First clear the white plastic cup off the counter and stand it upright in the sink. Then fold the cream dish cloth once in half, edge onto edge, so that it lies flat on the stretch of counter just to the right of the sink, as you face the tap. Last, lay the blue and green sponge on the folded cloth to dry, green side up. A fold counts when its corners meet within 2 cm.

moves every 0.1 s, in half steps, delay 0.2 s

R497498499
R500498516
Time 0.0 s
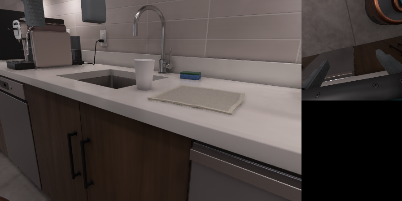C516 R474497313500600500421500562110

R503502540
R509504576
R515508605
R520508625
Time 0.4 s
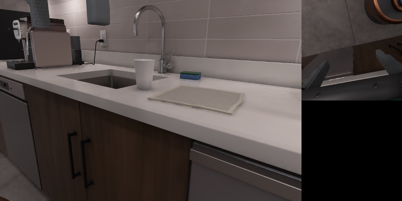C516 R475497319500600500421500562110

R520510634
R520510637
R521510639
R521510639
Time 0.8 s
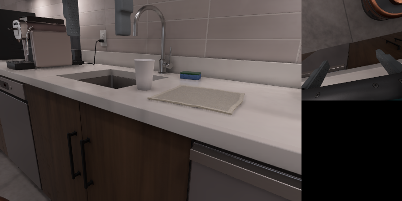C516 R479499340499600499421500562110

R522510640
R521510639
R522510640
R521510639
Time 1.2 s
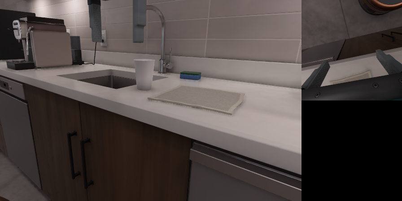C516 R482501364500600499421500562110

R522510640
R521510639
R522512640
R521512639
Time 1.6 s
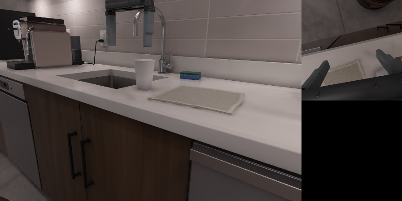C516 R487504390500600499421500562110

R522510640
R521510639
R522510640
R520512637
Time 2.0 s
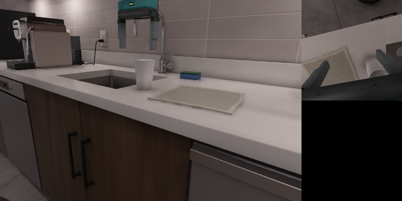C516 R490506411500600499421500562110

R520510634
R516508615
R513506590502500499500
R507502556
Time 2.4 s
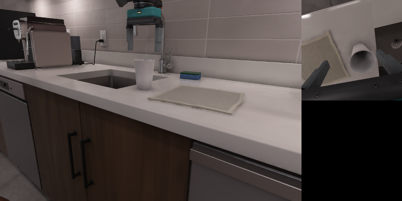C516 R494508434500600499421500562110

R503500529
hold
hold
hold
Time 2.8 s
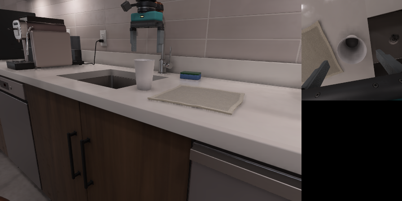C516 R495509441500600500421500562110

hold
hold
R496496500
R495494499
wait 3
R497500499500500500487
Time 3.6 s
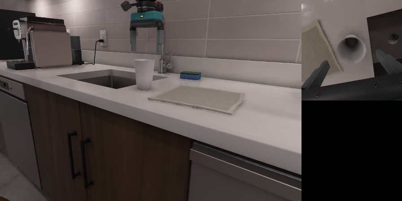C516 R494508441500600500421500562110

R490516494
R485536490
R485562490
R490578494
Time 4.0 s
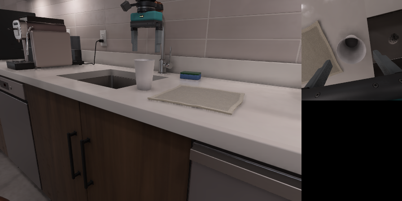C516 R494510441500600500421500562097

R495576499
R497562499
R497534499
R497514499
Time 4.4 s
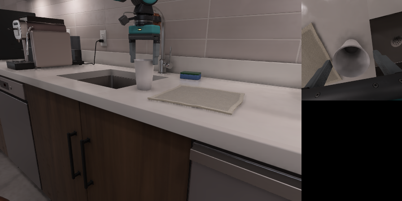C516 R493523440500600500421500562097

R497502499
hold
hold
hold
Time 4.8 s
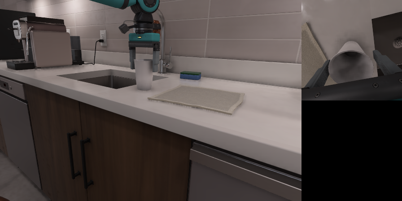C516 R493526440500600500421500562097

R497496499499500498497
hold
R497496499500500500497
hold
R497498499500500500497
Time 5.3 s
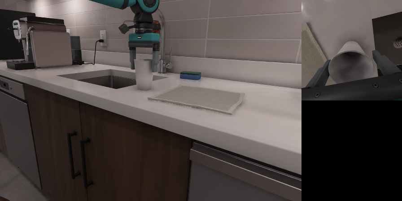C516 R493526440500600500421501562091

hold
R497498499502500499497
hold
R497496499500500500497
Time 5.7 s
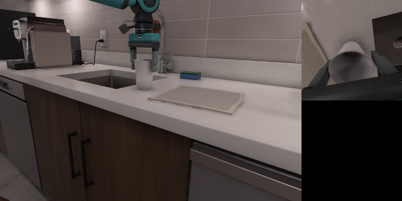C516 R493526439500600500421500562085

hold
R497496502500500500497
R498498501
R497498499500500500497
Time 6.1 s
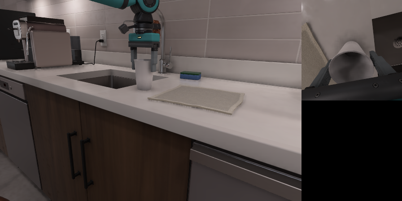C516 R493526439500600500421500562079

R497498499
hold
R497498499499500498497
R496484500
R495462503
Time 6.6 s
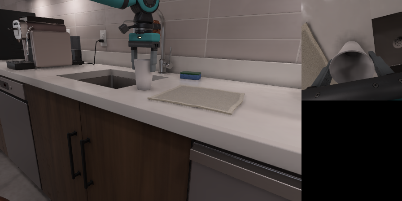C516 R493526440500600500421500562077

R478448518
R451450540
R424468560
R407492575
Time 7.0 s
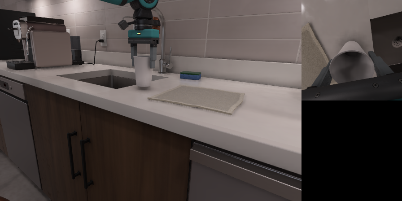C516 R491521441500600500421500562077

R401512581
R400528583
R405540583
R408552581
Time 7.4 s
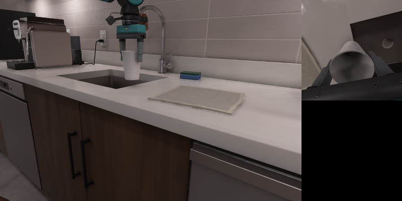C516 R476520454501600499421501562077

R420570577
R433586572
R449600564
R466610557
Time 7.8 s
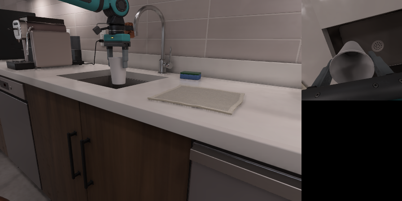C516 R461530467501600499421501562077

R482618552
R492620551
R500622548
R506622545
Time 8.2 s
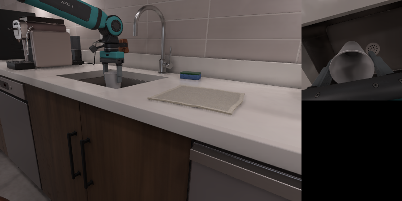C516 R456549477501600499421501562077

R511616542
R513608539
R511588531
R507564519
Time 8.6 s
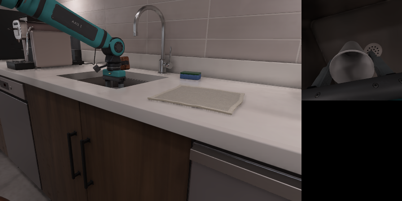C516 R457570485500600499421501562077

R503542510
R502530503
R500520500
hold
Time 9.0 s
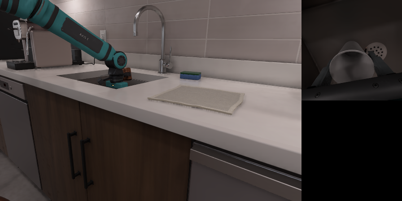C516 R459582489501600500421501562077

R497502499
hold
hold
R500500500500500500524
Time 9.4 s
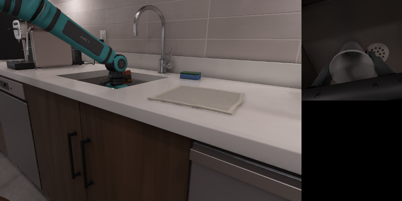C516 R459583489501600500421501562077

hold
hold
hold
R497482499
R497458499
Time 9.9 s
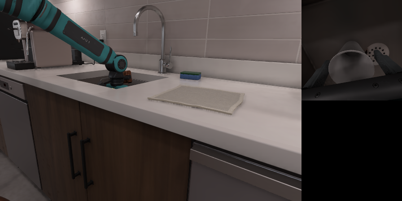C516 R459584489500600500421501562101

R498424497
R499394491
R505376476
R509374456
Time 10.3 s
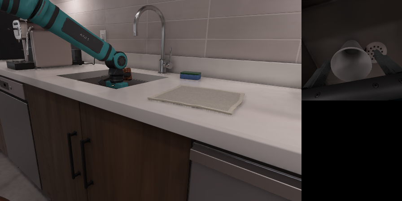C516 R459576489501600500421501562101

R515378434
R516386421
R523392412
R533402406
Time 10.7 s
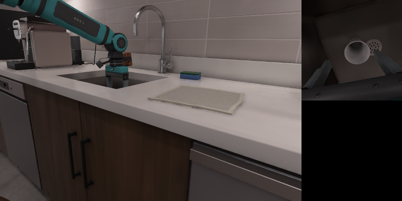C516 R461555481501600500421500562101

R546416399500498500500
R560432396
R572448393500496500500
R581464393
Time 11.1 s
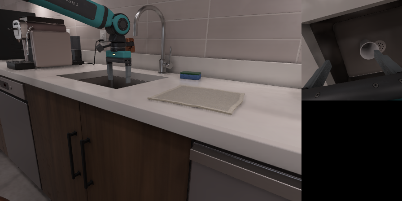C516 R467539465500600500421500561101

R586476394498496501500
R589486395497496499500
R592492396497496499500
R592494396499496498500
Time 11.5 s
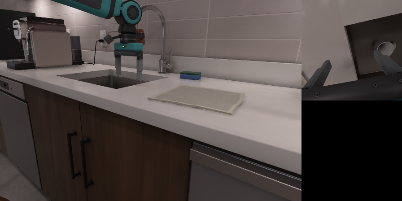C516 R481534447500600501420499560101

R595494396
R595492396499496498500
R595494396499496498500
R593494397499496498500
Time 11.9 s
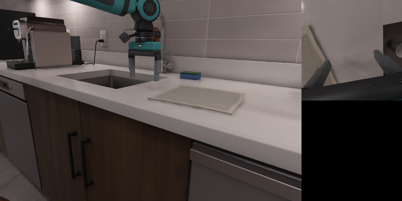C516 R497533430500600501418500558101

R593494397499496498500
R593496397498496501500
R593496397498496501500
R593494397499496498500
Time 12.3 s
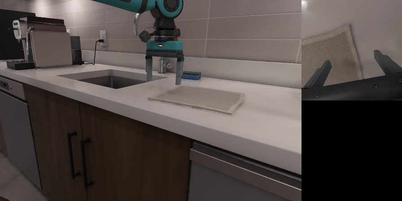C516 R514532412500600501417500556101

R593494397499496498500
R593492397499496498500
R593494397499496498500
R589494399499496498500
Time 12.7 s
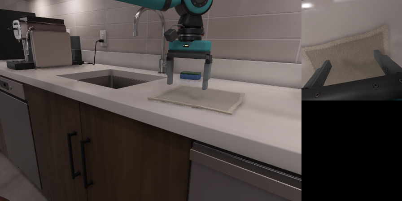C516 R530532395500600501416500554101

R578494411499496498500
R560496433
R538496455
R519496477
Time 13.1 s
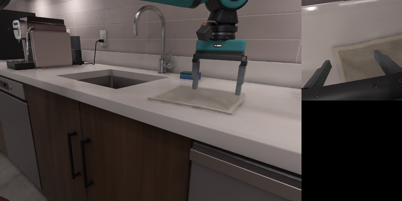C516 R546531379500600501414500552101

hold
R499496498500498500500
hold
hold
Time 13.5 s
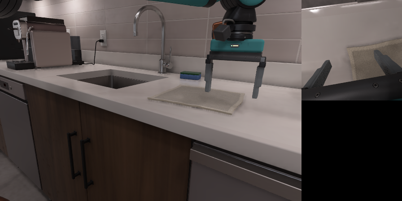C516 R550531375501600500414500552101

R499518498500500500460
R501536495500502500460
R501552495500502500460
R500554496500502500460
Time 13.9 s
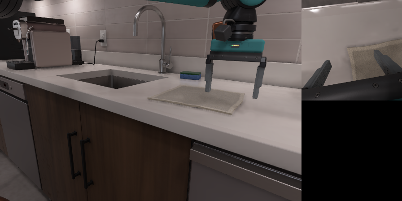C516 R550533374500600500414500551085

R496544498500500500472
R497532499
R497516499
hold
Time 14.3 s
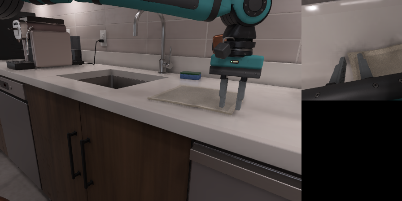C516 R550542374500600500414500552027

hold
hold
R497500499499500498472
hold
hold
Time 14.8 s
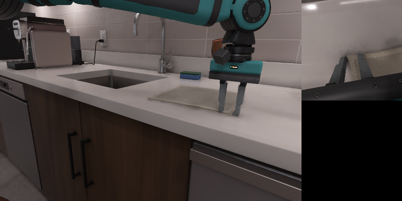C516 R550543374500600501414500551028

hold
R496490500
R490468503
R481440511
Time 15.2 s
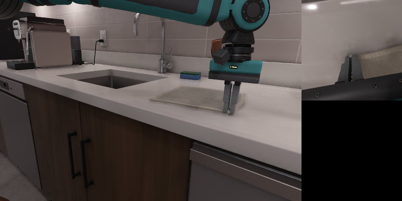C516 R550543374501600500414500551004

R467410519500500500500
R453398527
R438398536
R422412545
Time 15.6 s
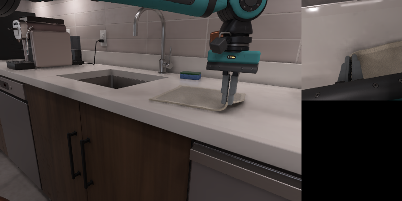C516 R547533376501600500414500551004

R408428553
R400450558
R400470558
R410488552
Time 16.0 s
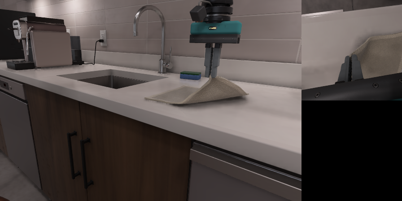C516 R534519384501600500414501551004

R429498541
R453500527
R474500515
hold
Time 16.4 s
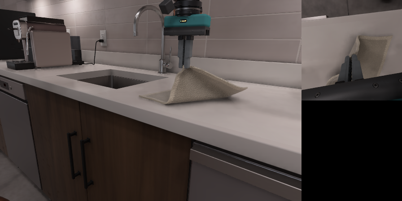C516 R520517392501600500414501551004

hold
R497496499
hold
hold
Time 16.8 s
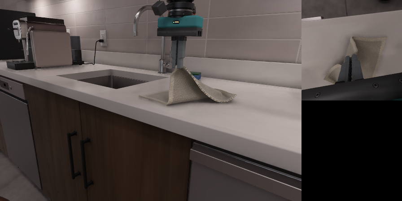C516 R518518393500600500414500551004

hold
hold
hold
R477508509500508500500
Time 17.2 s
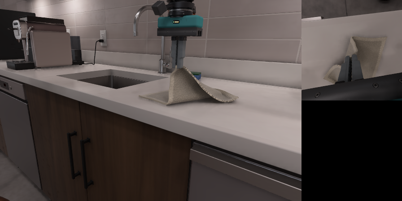C516 R518517393500600500414500551004

R454520520500518500500
R422534534500530500500
R405544544500536500500
R398552548500538500500
R405560548500534500500
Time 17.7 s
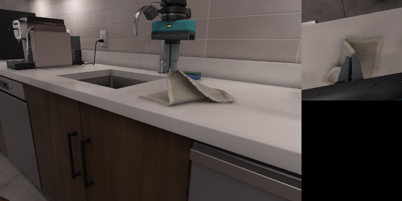C516 R510522397500600500421500561004

R425564546502524499500
R446566538
R465558527
R480548517
